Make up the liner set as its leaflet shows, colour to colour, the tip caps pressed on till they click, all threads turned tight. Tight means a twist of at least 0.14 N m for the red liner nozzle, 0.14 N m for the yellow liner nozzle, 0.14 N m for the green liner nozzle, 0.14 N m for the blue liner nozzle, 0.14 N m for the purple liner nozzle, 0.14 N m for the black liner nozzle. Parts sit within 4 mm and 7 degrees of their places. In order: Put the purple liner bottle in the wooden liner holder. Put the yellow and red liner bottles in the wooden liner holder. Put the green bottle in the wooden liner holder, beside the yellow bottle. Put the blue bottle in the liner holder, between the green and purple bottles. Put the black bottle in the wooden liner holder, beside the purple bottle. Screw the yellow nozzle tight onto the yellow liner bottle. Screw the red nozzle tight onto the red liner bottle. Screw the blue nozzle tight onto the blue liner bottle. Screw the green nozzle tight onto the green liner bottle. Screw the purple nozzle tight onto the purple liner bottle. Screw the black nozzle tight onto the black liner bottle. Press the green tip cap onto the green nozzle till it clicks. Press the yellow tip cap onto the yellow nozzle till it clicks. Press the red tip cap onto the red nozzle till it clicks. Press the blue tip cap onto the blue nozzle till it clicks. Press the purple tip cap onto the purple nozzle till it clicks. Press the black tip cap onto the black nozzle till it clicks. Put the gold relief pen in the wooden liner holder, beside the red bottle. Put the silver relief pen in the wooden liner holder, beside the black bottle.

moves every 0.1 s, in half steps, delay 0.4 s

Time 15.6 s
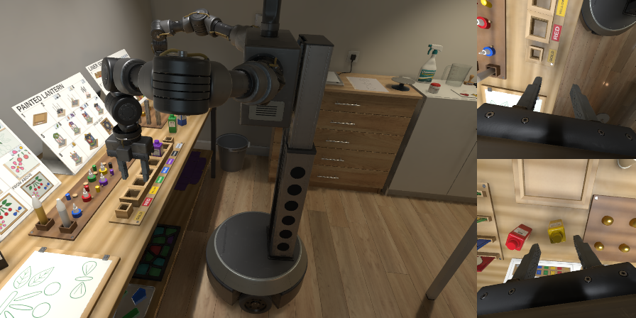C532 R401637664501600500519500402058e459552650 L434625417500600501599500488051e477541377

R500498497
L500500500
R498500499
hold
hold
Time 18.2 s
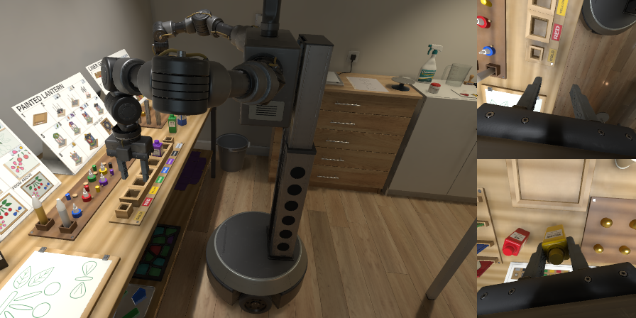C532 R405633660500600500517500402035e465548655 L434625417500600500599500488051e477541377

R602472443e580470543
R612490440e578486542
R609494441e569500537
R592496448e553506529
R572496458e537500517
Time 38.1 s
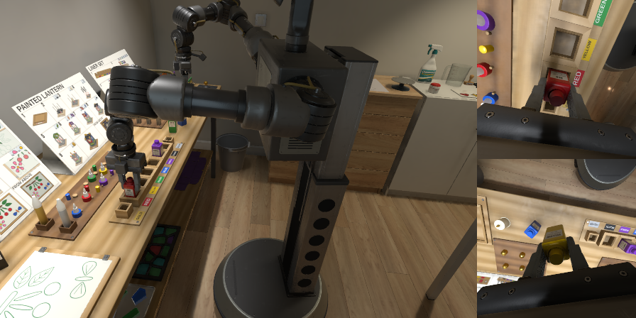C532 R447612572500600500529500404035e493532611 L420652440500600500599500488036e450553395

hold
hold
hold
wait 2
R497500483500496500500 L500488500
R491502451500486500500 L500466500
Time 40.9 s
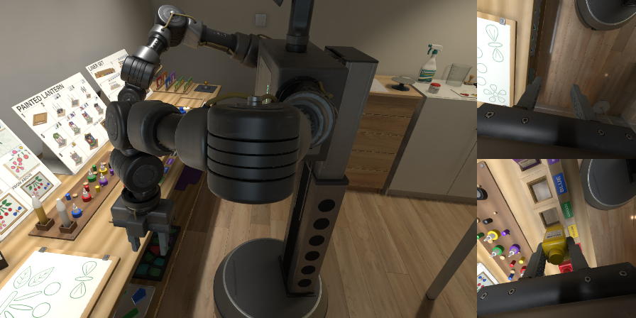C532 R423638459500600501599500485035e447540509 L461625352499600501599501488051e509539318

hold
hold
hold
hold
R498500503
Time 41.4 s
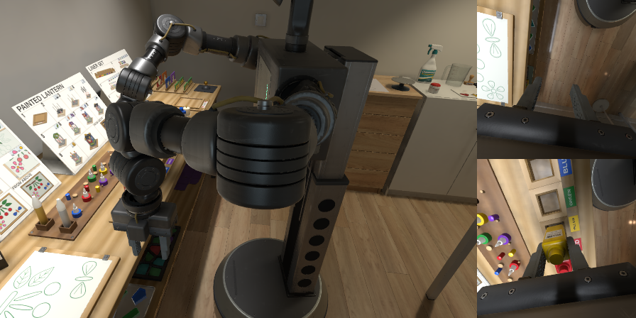C532 R422642456500600500599500488035e447543505 L461625352500600500599500488051e509539318

hold
hold
hold
R499506502
R499516502
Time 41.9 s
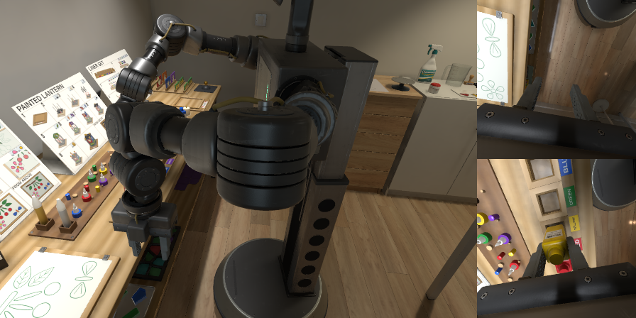C532 R422642456500600500599500488035e447543505 L461625351500600500599500488051e509539318

R500528500
R500536500
R500538500500498500500
R500532500
R500518500e496522502
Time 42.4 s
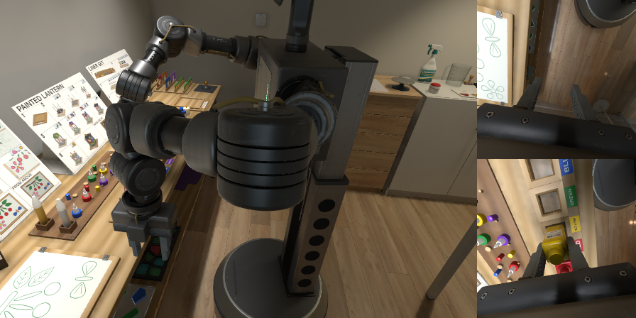C532 R422646456500600500599500488035e447546505 L461625351500600500599500488051e509539318

Re496514505
hold
hold
R500500500500500500515
hold
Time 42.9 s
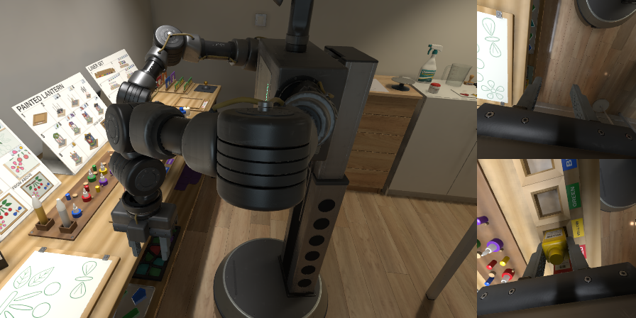C532 R422652456500600500599500489035e446552504 L461625351500600500599500488051e509539318

hold
hold
R502486501
R502462501
R502442518500506500500
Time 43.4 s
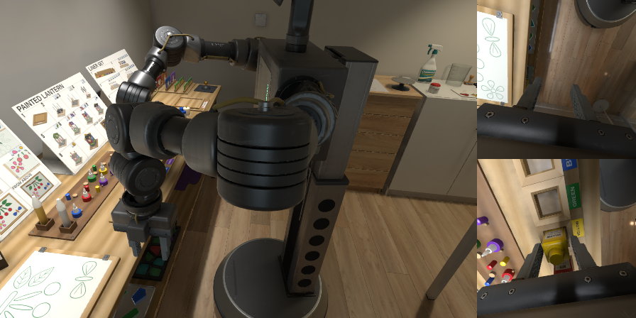C532 R421652456500600500599500489050e446552504 L461625351500600500599500488051e509539318

R504434550500518500500 L502500501
R504440587500530500500
R506462618500542500500
R509478635500548500503e496474633
R510484640500550497500
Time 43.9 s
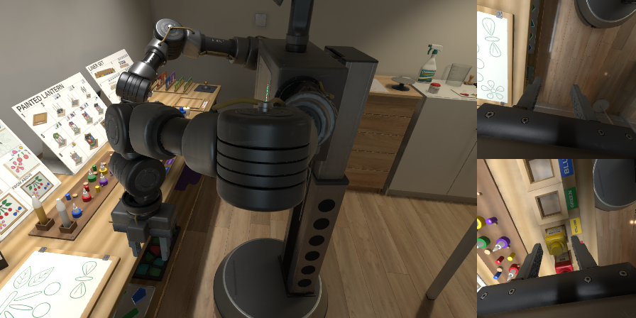C532 R422642460500600500599500483050e445544511 L461625351500600500599500488051e509540318

R510482637500550497504
R510482637501550498500
R510482637501548498500
R510482637500548500500e542488619
R510482640500550500500
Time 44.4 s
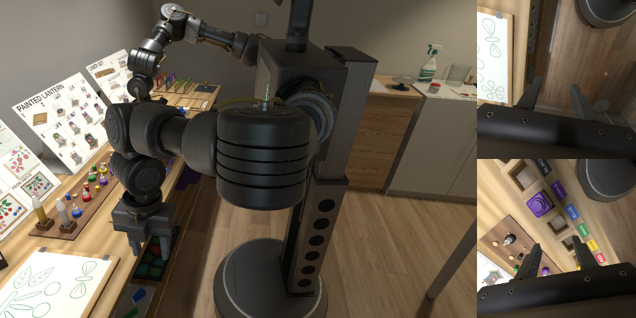C532 R424634494500600499583500444054e445538546 L461625351500600500599500488051e509540318

R510482637501548498500
R511482636501548498503
R508482636503548500500
R509496635502550501500e567508585
R508518629500550500500e559520572
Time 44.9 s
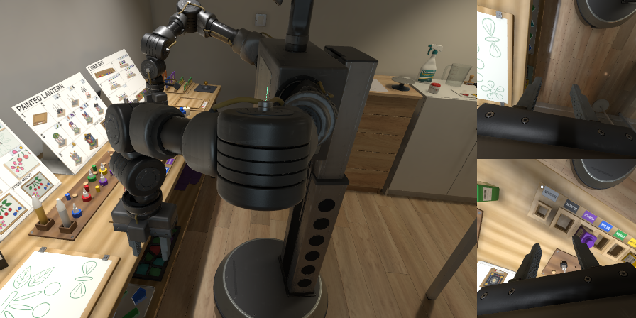C532 R427630531500600499549500413054e458536578 L461625352500600500599500488051e509540318

R507538613501546498500
R506552588501538498500
R504544557502526501500
R501522526
hold
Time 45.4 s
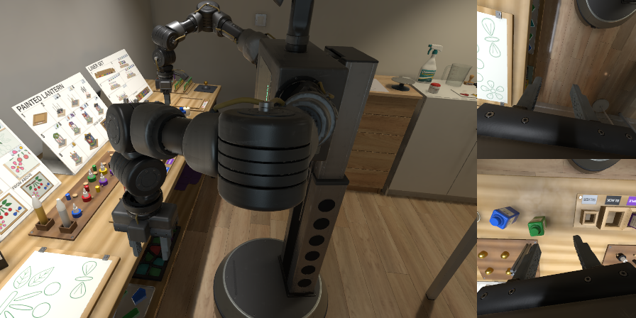C532 R429631566500600499506499400057e474540600 L461625352500600500599500488051e509540318

hold
hold
hold
R500518500500498500500
R500538497
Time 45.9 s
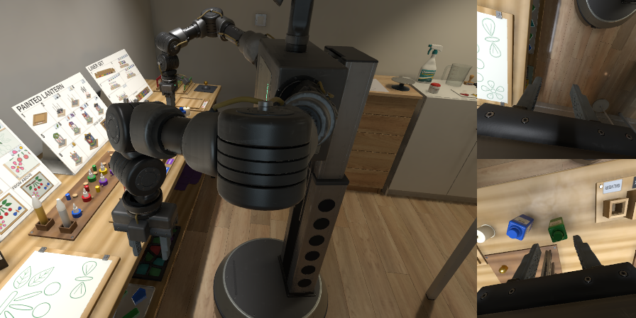C532 R429637573500600500495500400057e477545604 L461625351500600500599500488051e509540318

R500556497500496500500e488538499
R498564499500494500500e488544499
R500558500500494500500
R501546498500496500467
R500524497
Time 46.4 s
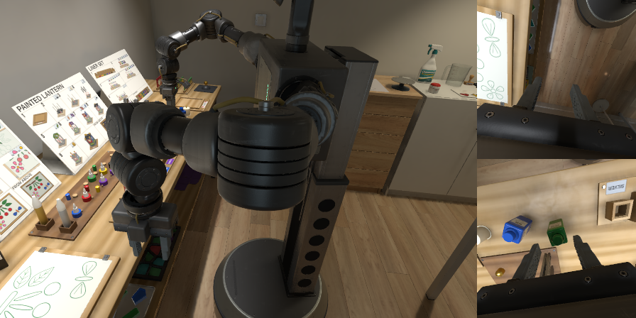C532 R429644573500600500497500400057e475549604 L461625351500600500599500488051e509540318

hold
R500500500
R502496501
R502476501
R500450497500496500500
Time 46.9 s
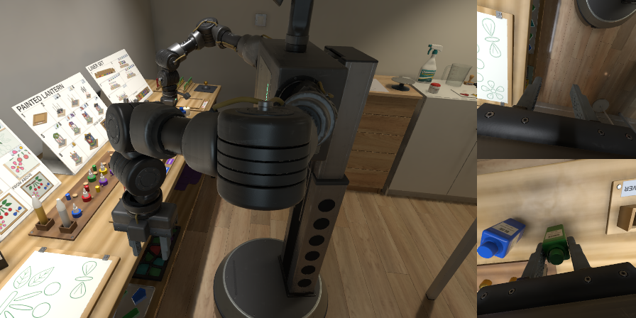C532 R429654572500600500500500400036e473555603 L461625351500600500599500488051e509540318

R498416482500484500500
R499392467500472500500
R497378456500462500500
R496378450501458498500e495424472
R497394436501456498500e488410455
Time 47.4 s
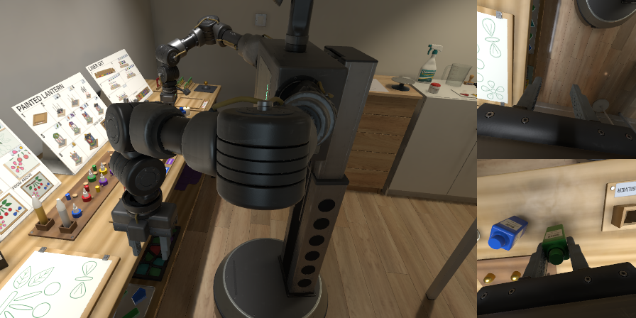C532 R429645571500600500504500400035e474550603 L461625352500600500599500488051e509540318

R496416420500454497500e478422445
R495460398498454499500e461454435
R493502379500456500500
R493524372500458500500
R492526371500458500500
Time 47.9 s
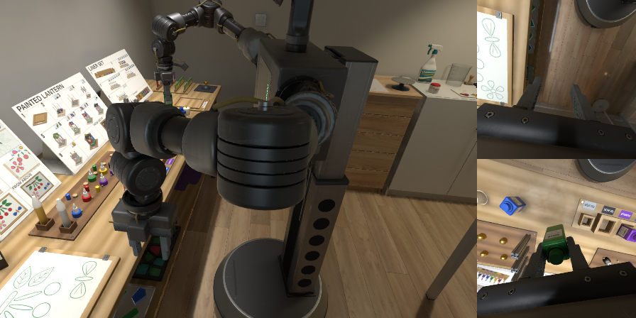C532 R428616556500600500541500409035e472531595 L461625352500600500599500488051e509539318

R493526369498456499500
R493526372498458499500e448504394
R495526370499458502500
R493526372499456502500
R492534374499456502500
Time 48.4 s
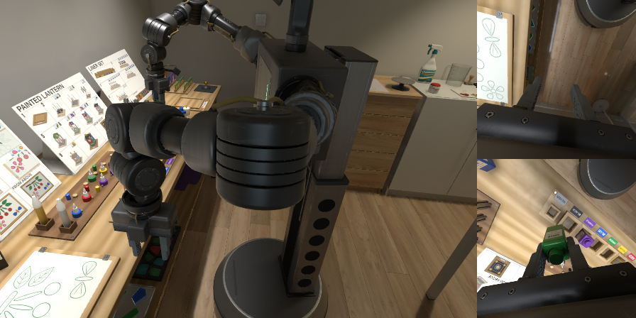C532 R426620523500600501574500433035e456529571 L461625352500600500599500488051e509539318

R492542378499458502500
R494554382500458500500
R494562395500460500500
R497560426499472502500
R497548463499486502500
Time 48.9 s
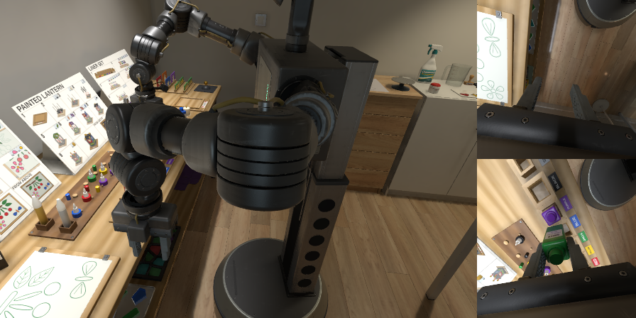C532 R425628492500600500593500463035e447532547 L461625351500600500599500488051e509539318

R500528490497494500500
hold
hold
R500498500
hold
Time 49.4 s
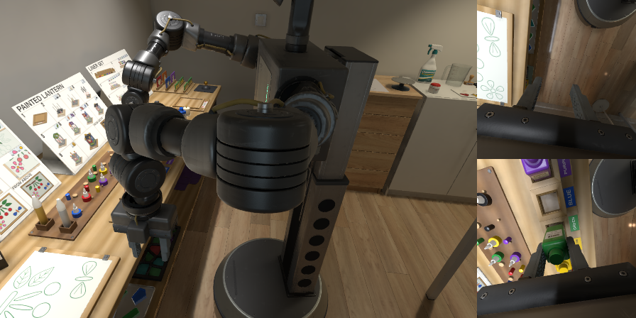C532 R424642472500600500599500489035e443544523 L461625351500600500599500488051e509540318

hold
R500506500
R500516500
R500528500
R498536499
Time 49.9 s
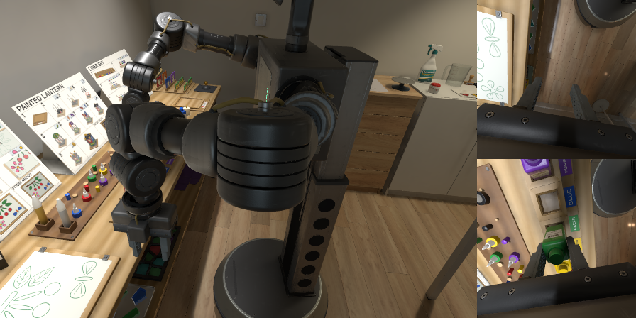C532 R424642472500600500599500489035e443544523 L461625351500600500599500488051e509540318

R498538499
R500532500
R502518501
hold
hold
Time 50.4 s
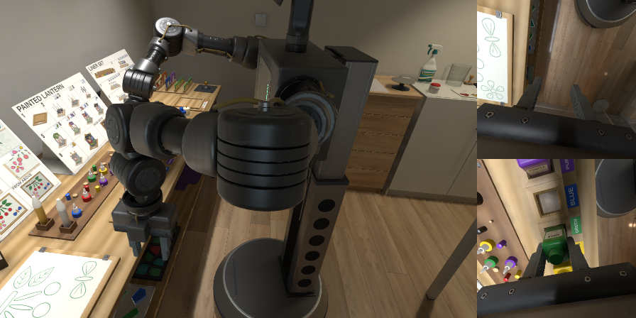C532 R423650471500600500599500488035e442549522 L461625351500600500599500488051e509540318

hold
R500500500500500500515
hold
hold
hold
R500496500
